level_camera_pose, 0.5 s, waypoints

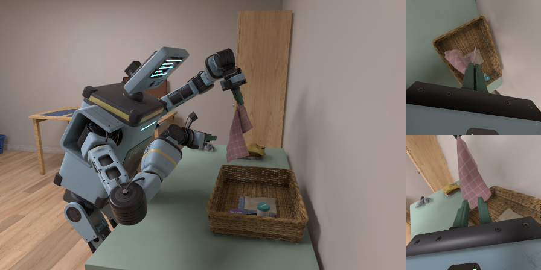R 38 314 1166, 72 19 67, 68 -1 -73, 20. L 171 188 1308, 37 93 -8, 61 -31 -73, 2. Base. Camera 622, 0 25 97, 100 -1 0
R510578541572519567568499427020 L543547577537593492561469427002 B500500500

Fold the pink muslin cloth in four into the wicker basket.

hold
